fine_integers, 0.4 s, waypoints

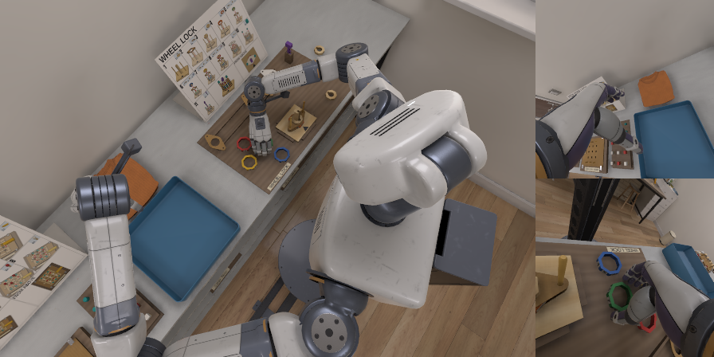R 395 -280 866, 1 -1 -100, -48 88 -1, 68, tips 15 5 124, 21 88 125, 4 88 125, -13 89 122, -27 91 109. L 587 145 1243, 0 0 -100, -100 0 0, 96, tips 15 12 123, 21 -106 124, 4 -106 125, -13 -107 122, -28 -104 102. Base. Camera 176 182 1880, 15 -30 -94, -94 -35 -3
39507,-27991,86642,-7768,30393,-103,6803,1477,531,12446,2118,8840,12531,411,8828,12540,-1275,8896,12178,-2748,9054,10874,58672,14471,124278,22222,-22200,-6,9600,1509,1198,12309,2108,-10567,12423,399,-10622,12529,-1252,-10688,12155,-2813,-10440,10220,0,0,0

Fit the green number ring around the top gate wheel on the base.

39507,-27991,86242,-7758,30384,-103,6082,1477,1131,12446,2118,8340,12532,411,8328,12540,-1275,8296,12178,-2748,8554,10874,58650,14462,124207,22222,-22202,-3,9600,1509,1198,12309,2108,-10567,12423,399,-10622,12529,-1252,-10688,12155,-2813,-10440,10220,-1,-1,0
